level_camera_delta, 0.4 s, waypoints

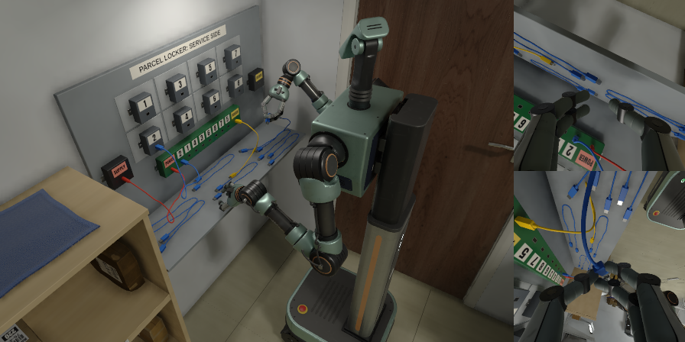R 10 807 1392, -47 70 -54, 88 30 -37, 0, tips 0 -10 145, 12 15 147, -12 -1 142. L -178 957 1042, -53 60 59, -43 41 -80, 26, tips 0 22 145, 12 -22 147, -12 -21 146. Base. Camera 1849, -3 62 78, 100 5 0

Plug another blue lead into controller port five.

R501500500t500511495i500478490m500501500 L501500500t500500500i500500500m500500500 B457542501
